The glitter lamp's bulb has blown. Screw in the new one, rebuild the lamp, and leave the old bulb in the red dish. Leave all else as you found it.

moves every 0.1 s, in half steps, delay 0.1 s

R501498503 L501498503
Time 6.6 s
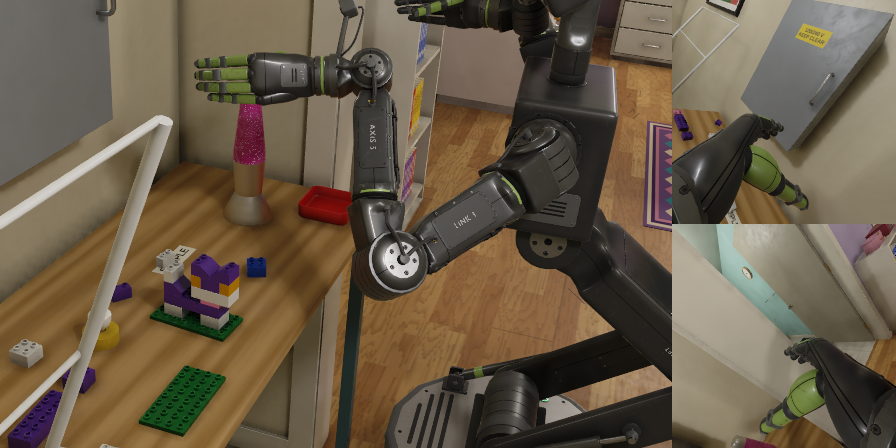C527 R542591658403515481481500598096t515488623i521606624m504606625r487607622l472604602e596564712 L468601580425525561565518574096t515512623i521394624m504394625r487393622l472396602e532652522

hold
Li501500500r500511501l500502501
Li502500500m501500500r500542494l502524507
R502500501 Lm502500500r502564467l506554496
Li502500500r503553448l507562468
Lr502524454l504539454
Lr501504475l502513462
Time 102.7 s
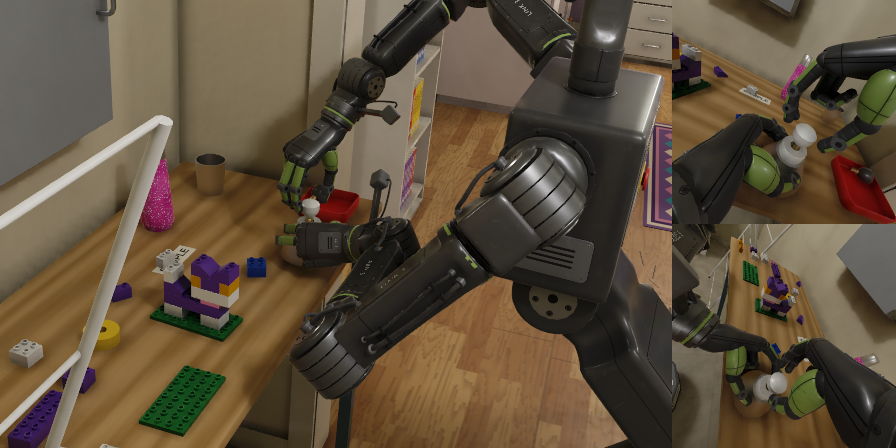C527 R502662589500600500425500434041t515519624i524575626m506575626r490540566l479539559e572576646 L503676587485547587599500516056t515485624i524418625m507411625r490457556l478459551e512661478

R502498501502460501500
R500498500502444501500
R502500501501432503500
R502500501501422503500
R502500501502406501500e450548475
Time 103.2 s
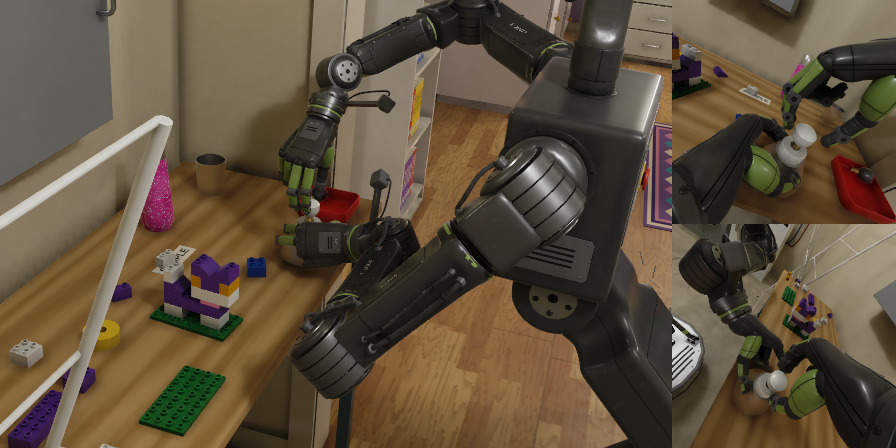C527 R503662589500600500470500404041t515519624i524575626m506575626r490540566l479539559e570595649 L503676587485547587599500516055t515485624i524418625m507411625r490457556l478459551e512661478

R501498498502394501500e431530455
R502500496501388503500
R504502497501388503500e422518433
R503498499502388501500
R501500498504388502500e432498420
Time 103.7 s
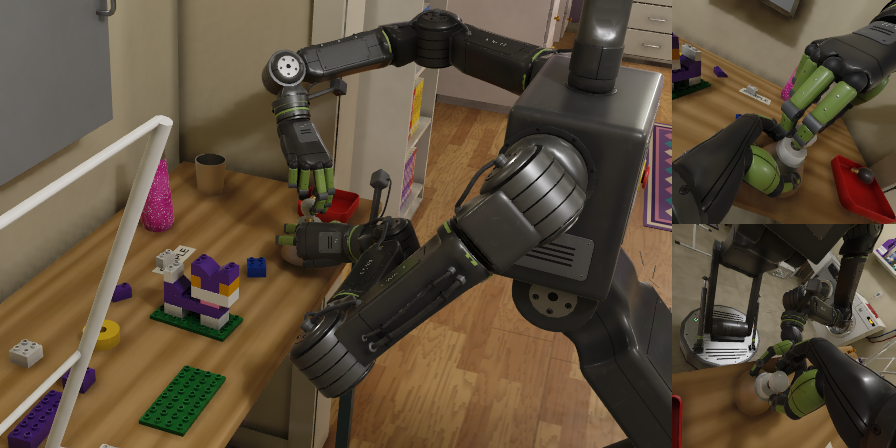C527 R503662589500600499566499425041t515519624i524575626m506575626r490540566l479539559e551601634 L503676587486547587599500516055t516485624i524418625m507411625r490457556l478459551e513660478

R503504499505390503500
R502500501505390504500e456488434
R502498501503388504500
R501498503504398502500e478484458
R502498501504420502500
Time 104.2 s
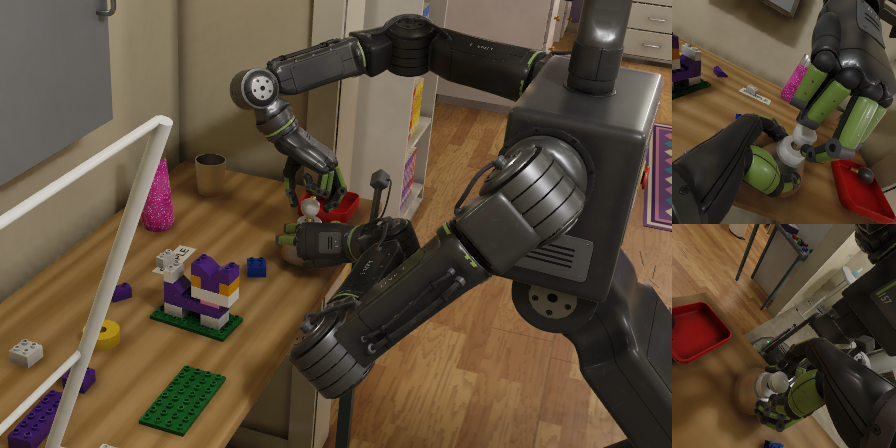C527 R503662589500600499599500515041t515519624i524575626m506575626r490540566l479539559e540599619 L503676587486547587599500516055t516485624i524418625m507411625r490457556l478459551e513661478

R502500501504448502500
hold
R502498501502494501500
hold
hold
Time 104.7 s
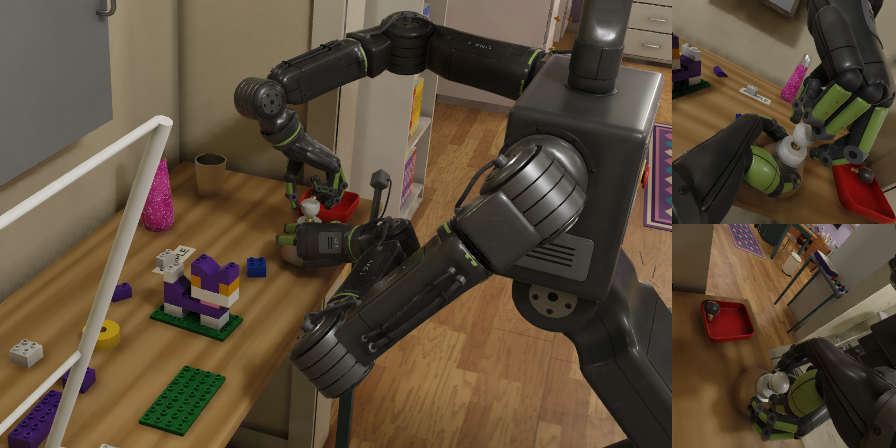C527 R503663589500600500592500539041t515519624i524575626m506575626r490540566l479539559e539597617 L503676587486547587599500516055t516485624i524418625m507411625r490457556l478459551e513661478

R500498500t500505500i500494500m500494500
R498498499
Ri500494500m500494500
Rt500504500i500494500m500494500
Rt500504500i500494500m500494500
Ri500494500m500499499
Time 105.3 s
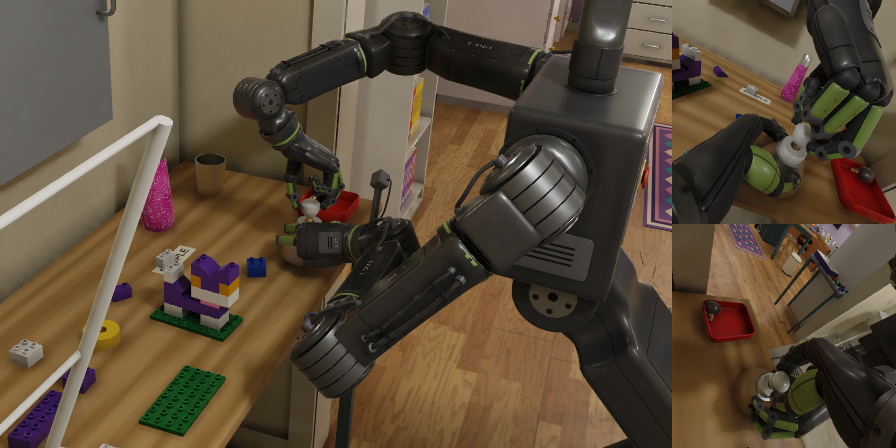C527 R502663589500600500592500538029t515524624i524568626m506568626r490540566l479539559e539598617 L503676587486547587599500516055t516485624i524418625m507411625r490457556l478459551e513661478

Ri499497499m500497498
Rt500510497i499494498m500493497r500500498l500501499
Rt501518495i498491497m499489497r500500497l500500497
R500498500500504500500t501519494i499489497m499489496l501500497
R500498500500524500500t501519495i498489497m499488496r500500497l501501497e502496501
R501498498500548500500r500500497l501501497
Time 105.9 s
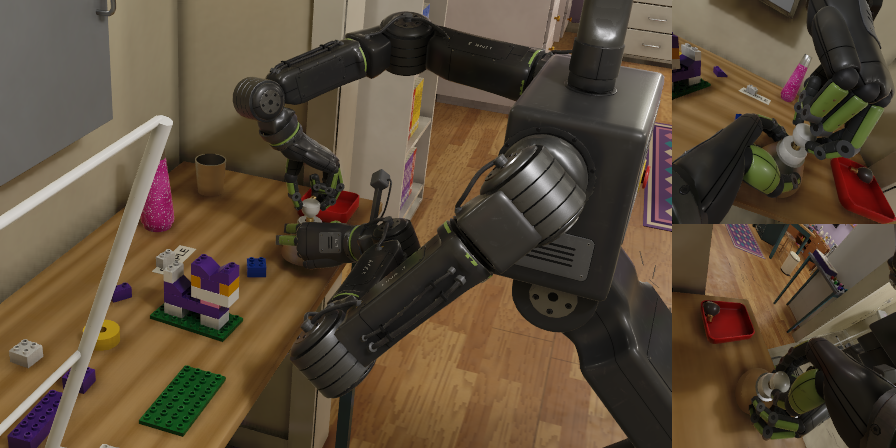C527 R502663589500600500595500531025t515526624i524566626m506567625r491540563l479539556e539597617 L503676587486547587599500516055t516485624i524418625m507411625r490457556l478459551e513661478

R501496498498576499500t501512497i499492498m500491497
R500496500498598499500t502514497i499491498m500490497r500500497l500500498
R500498500498610499500t502517495i499490497m500489496l500500498e532514553
R500496500498612499500t502519495i498489497m500488496r499500497
R498496499498612499500l500501498e553500570 Le502500501
